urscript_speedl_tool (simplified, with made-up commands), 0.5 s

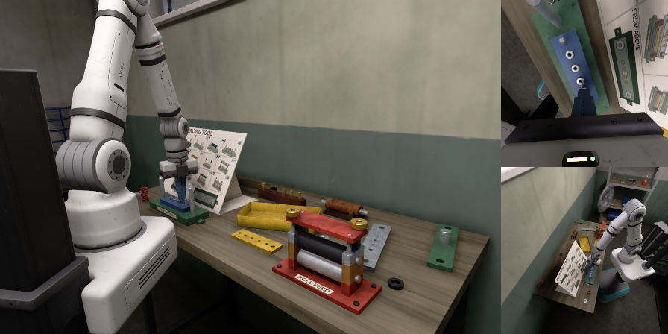R -241 335 958, 0 100 0, 87 0 49, 0. Base. Camera 402, -1 25 97, 100 5 0

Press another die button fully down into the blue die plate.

speedl(in_tool([0.043, -0.011, 0.028, 0.00, 0.00, 0.00]), a=5)
rq_move(243)
set_base([0.000, 0.000, 0.000])
